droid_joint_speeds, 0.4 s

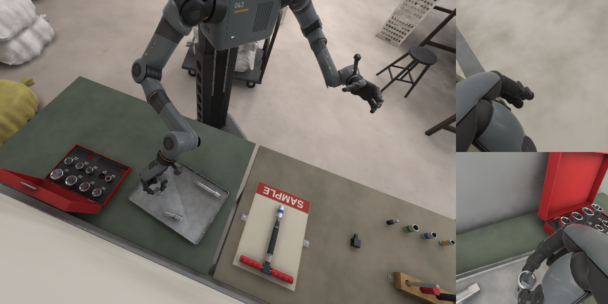R joints -7 42 -4 100 1 -89 124, 460 -553 83, 33 -7 -94, -31 -95 -4, 8, tips 16 29 123, 25 63 125, 6 43 67, -13 41 58. L joints -6 50 -15 108 8 25 125, 560 233 341, 27 -95 17, -93 -31 -20, 96, tips 17 13 122, 29 -106 123, 6 -107 125, -18 -107 121. Torso joints 735. Base. Camera 767 -516 854, -37 32 -87, 49 87 11

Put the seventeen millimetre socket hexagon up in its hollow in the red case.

[-0.55, 0.12, 0.48, 0.19, 0.20, 0.36, -0.32, 1.00, 0.000, 0.000, 0.000, 0.000, 0.000, 0.000, 0.000, 0.003, -0.005, 0.000, 0.003, -0.002, 0.00, 0.00, 0.00, -0.01, 0.00, 0.01, 0.00, 0.00, 0.000, 0.000, 0.000, 0.000, 0.000, 0.000, 0.000, 0.000, 0.000, 0.000, 0.000, 0.000, 0.000, 0.000, 0.000, 0.000]
